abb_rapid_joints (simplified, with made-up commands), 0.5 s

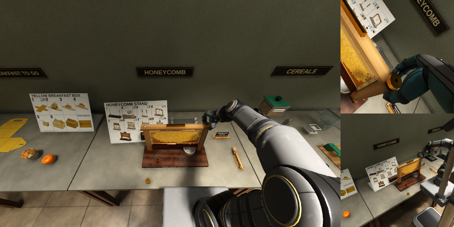R joints -18 -11 -32 126 22 35 -47, 425 -36 296, -2 0 -100, 95 30 -2, 39, tips 12 13 104, 20 65 105, 6 65 105. Torso joints 588. Base. Head 0 45. Camera 20 158 783, 71 0 -71, 0 -100 0
MoveAbsJ [-18.0,-11.2,-31.7,125.7,22.2,35.2,-47.1], v10, fine, tool0;
g_MoveTo 39.2;
Set_thumb [12.4,13.1,104.2];
Set_index [20.3,64.6,105.4];
Set_middle [5.6,65.4,105.2];
Set_torso [588.2];
Set_base [0.0,0.0,0.0];
Set_head [0.0,45.0];

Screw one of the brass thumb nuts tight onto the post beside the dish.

MoveAbsJ [-14.6,20.5,-42.6,96.3,46.2,89.8,-126.1], v300, fine, tool0;
g_MoveTo 39.6;
Set_middle [5.6,65.1,105.1];
Set_base [0.1,-0.1,0.0];
Set_head [-0.1,44.9];
